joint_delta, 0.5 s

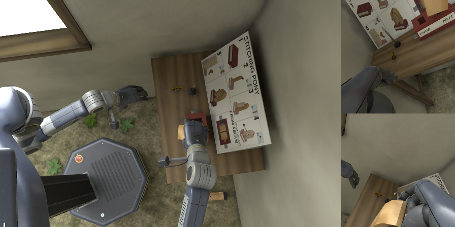R joints 38 83 -83 91 98 -55 -10, 500 -22 1111, -6 18 -98, 49 86 12, 28, tips 15 17 124, 15 75 125, 6 45 63, -10 43 56, -22 42 51. L joints 2 -19 0 118 1 -62 -2, 374 199 884, 1 0 -100, -100 0 -1, 96, tips 15 12 123, 21 -106 124, 4 -106 125, -13 -107 122, -28 -104 102. Torso joints 678. Base. Camera 405 -114 2169, 7 16 -98, 90 -43 0

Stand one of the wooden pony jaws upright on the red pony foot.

R486565456540353561846485t503533491i504469490m500500500r500500500l500500500 L500501500503500496500500 T498 B500500500
